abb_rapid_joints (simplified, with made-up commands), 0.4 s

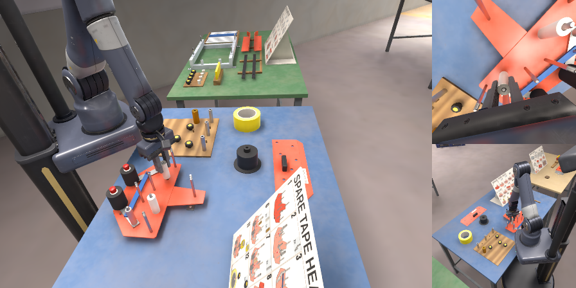R joints 70 39 120 1 21 -1, 162 -281 78, 0 0 -100, -94 -35 0, 22. Torso joints 576. Base. Camera 22 -921 625, 37 70 -61, 84 -53 -9
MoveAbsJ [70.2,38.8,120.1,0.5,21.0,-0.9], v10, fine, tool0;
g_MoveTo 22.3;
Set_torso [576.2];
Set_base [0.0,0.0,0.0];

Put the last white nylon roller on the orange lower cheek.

MoveAbsJ [70.2,41.3,119.8,0.6,18.7,-1.0], v40, fine, tool0;
g_MoveTo 0.2;
Set_base [-0.1,0.1,0.0];
